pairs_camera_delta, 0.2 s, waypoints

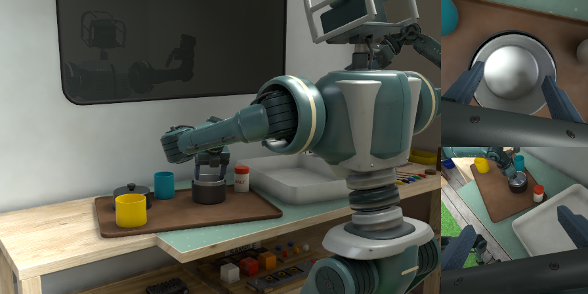R 439 -249 1543, -82 56 14, -2 -27 96, 110. L -39 107 1640, -12 82 56, 97 -3 26, 79. Base. Camera 1338, 0 -98 -20

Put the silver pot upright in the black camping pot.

R: position x=+0 y=+0 z=+0 | L: position x=+0 y=+1 z=+0 rotation rx=-0.1 ry=+0.0 rz=+0.1 grip=-9 | base forward=+0 left=+0 turn_left=+0.0
